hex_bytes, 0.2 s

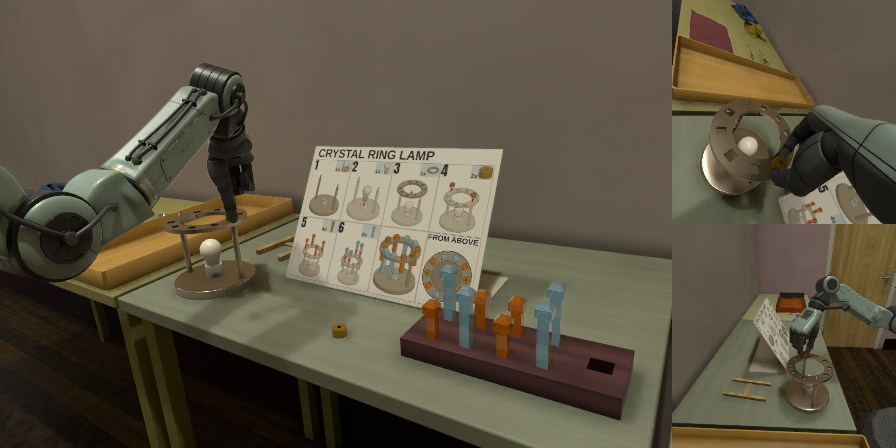R -226 237 919, 0 100 0, -14 0 99, 9, tips 17 36 148, 22 74 149, 9 54 84, -13 50 75. Base. Camera 397, -3 29 96, 100 9 0

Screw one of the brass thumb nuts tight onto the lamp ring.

800800800800800800DF87E378C8127F7872811800800800800800800800800800
